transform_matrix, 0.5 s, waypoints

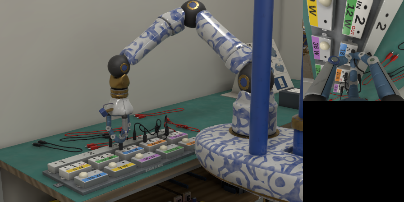R 417 264 79, 2 1 -100, 96 -27 2, 1, tips 0 -5 146, 6 5 147, -11 7 147. Base. Camera -800 1243 599, 71 -66 -24, -68 -73 -2
matrix: 0.266 0.964 0.020 0.417 0.964 -0.266 0.005 0.264 0.010 0.018 -1.000 0.079; gripper: 0.001; thumb: 0.000 -0.005 0.146; index: 0.006 0.005 0.147; middle: -0.011 0.007 0.147
base: 0.000 0.000 0.000

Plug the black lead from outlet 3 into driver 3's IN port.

matrix: 0.267 0.964 0.005 0.415 0.964 -0.267 0.004 0.263 0.005 0.004 -1.000 0.073; gripper: 0.015; thumb: 0.000 0.012 0.135; index: -0.017 -0.009 0.130; middle: 0.014 -0.008 0.130
